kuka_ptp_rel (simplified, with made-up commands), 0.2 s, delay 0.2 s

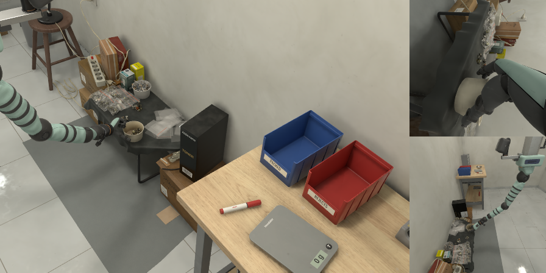R joints -10 14 46 -13 1 -73, 564 147 41, 76 -25 -59, 31 95 0, 96, tips 15 -12 123, 26 105 124, 5 106 125, -11 40 66, -27 38 59. Torso joints 9. Base. Camera -71 -1402 1649, 43 57 -70, 83 -55 6

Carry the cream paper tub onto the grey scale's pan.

PTP_REL {A1 0.36, A2 1.24, A3 -2.37, A4 -0.32, A5 1.05, A6 -0.47}
